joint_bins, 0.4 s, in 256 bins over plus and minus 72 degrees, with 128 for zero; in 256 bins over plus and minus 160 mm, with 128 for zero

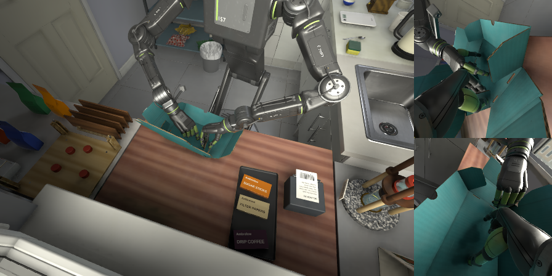R joints 58 27 -89 81 88 -40 -41, 448 -8 14, 1 2 -100, 9 100 2, 67, tips 17 -12 122, 16 98 126, 6 44 74, -10 40 66, -22 39 60. L joints 53 47 -86 100 63 -25 -48, 469 111 39, 50 -2 -87, 4 100 0, 0, tips 12 -37 124, 21 -51 126, 4 -49 125, -12 -47 121, -28 -49 109. Torso joints 458. Base. Camera 851 352 770, -47 -30 -83, -53 85 -1

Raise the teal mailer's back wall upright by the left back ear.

128 128 128 128 128 128 128 139 128 128 128 128 127 128 128 128 128 128 128 128 128 128 128 128 127 127 127 130 128 126 0 128 129 128 128 127 128 128 128 128 128 128 128 128 128 128 128 128 128 128
